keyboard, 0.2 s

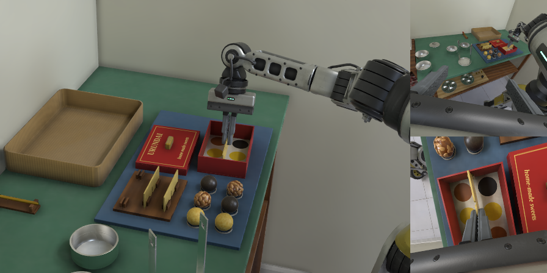R 99 815 1299, -5 95 -30, -99 0 17, 2. L 380 493 580, -65 41 64, 72 8 69, 110. Base. Camera 878, 3 53 85, 100 -5 0

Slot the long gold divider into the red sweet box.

R> f11 x2
